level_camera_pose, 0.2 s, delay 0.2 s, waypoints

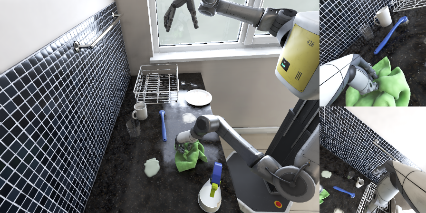R 81 204 764, 0 100 0, -100 0 5, 104, tips 9 -10 133, 25 112 135, 7 113 135, -11 113 131. L 78 748 532, 8 100 -2, 98 -9 -18, 10, tips 16 -35 135, 25 -62 136, 6 -61 136, -11 -61 131. Camera 1633, -5 64 76, 100 8 0
R520551441500600500400500505104t500500500i500500500m500500500r500500500 L520687383508600498598491482010t500500500i500500500m500500500r500500500

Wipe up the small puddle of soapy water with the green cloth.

L520687383508600498598492482000t504469487i497516493m499512495r500507500
